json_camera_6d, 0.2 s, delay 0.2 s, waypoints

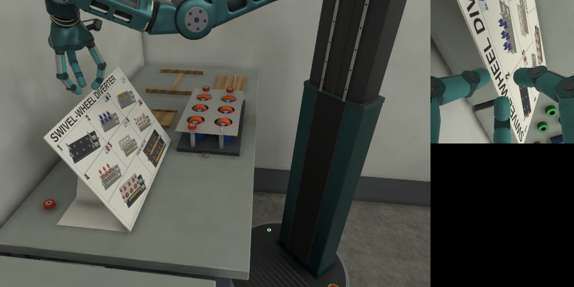R -318 -143 809, 7 84 54, 57 41 -71, 29, tips 0 -23 152, 19 11 153, -20 11 153. Base. Camera 632, 1 -84 -55
{"arm": {"position": [-0.318, -0.143, 0.809], "rotation": [0.816, -0.357, 0.455, 0.574, 0.406, -0.710], "gripper": 0.029, "thumb": [0.000, -0.023, 0.152], "index": [0.019, 0.011, 0.153], "middle": [-0.020, 0.011, 0.153]}, "base": [0.000, 0.000, 0.000]}

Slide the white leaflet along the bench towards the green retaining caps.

{"arm": {"position": [-0.330, -0.189, 0.899], "rotation": [0.939, -0.235, 0.251, 0.324, 0.365, -0.873], "gripper": 0.029, "thumb": [0.000, -0.023, 0.152], "index": [0.020, 0.011, 0.153], "middle": [-0.020, 0.012, 0.153]}, "base": [0.000, 0.000, -0.001]}
